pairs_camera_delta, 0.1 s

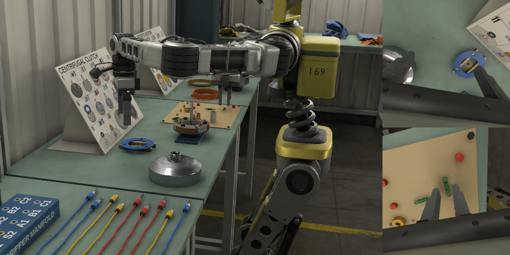R 135 -102 2042, -3 95 31, 98 9 -18, 23. L -197 -36 1474, -3 95 31, -25 -30 92, 110. Base. Camera 560, 3 -95 -31

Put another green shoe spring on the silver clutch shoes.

R: position x=+0 y=+3 z=+0 rotation rx=+0.0 ry=-0.2 rz=-0.1 | L: position x=+0 y=+0 z=+0 | base forward=+0 left=+0 turn_left=+0.0
